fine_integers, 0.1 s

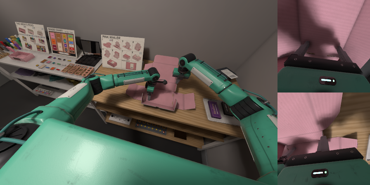R 728 -132 91, 11 -1 -99, 1 -100 1, 0. L 611 56 15, 0 0 -100, -100 0 0, 99. Base. Camera 124 20 638, 60 16 -78, 27 -96 0
72803,-13170,9104,31274,89,1712,0,61068,5567,1470,22157,-22230,51,9923,0,0,0

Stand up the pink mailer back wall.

69666,-12998,9039,31208,74,3228,44,61035,5647,-415,22137,-22264,31,9957,-16,-2,-1
